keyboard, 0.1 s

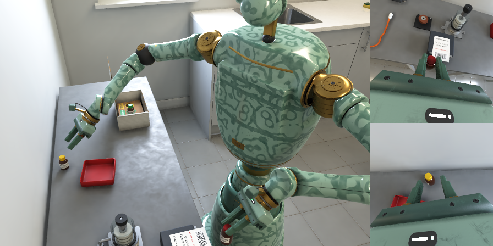R -472 835 1024, -66 67 -35, -47 0 89, 45. L 124 767 566, -72 67 -18, -24 1 97, 22. Base. Camera 1705, 0 58 81, 100 0 0

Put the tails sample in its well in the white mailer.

R> a5 f9 s6 L> x22
